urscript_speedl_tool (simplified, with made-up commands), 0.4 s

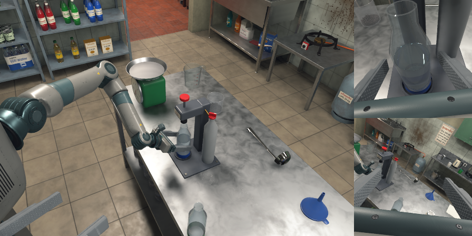R -186 469 269, 57 21 79, 82 -26 -52, 128. L 32 999 961, 71 51 48, 55 0 -83, 104. Camera 1112, 0 66 75, 100 0 0

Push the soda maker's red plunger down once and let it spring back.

right: speedl(in_tool([0.000, 0.000, 0.000, 0.00, 0.00, 0.00]), a=5)
right: rq_move(0)
left: speedl(in_tool([0.071, -0.012, -0.215, 0.07, -0.13, -0.02]), a=5)
left: rq_move(48)
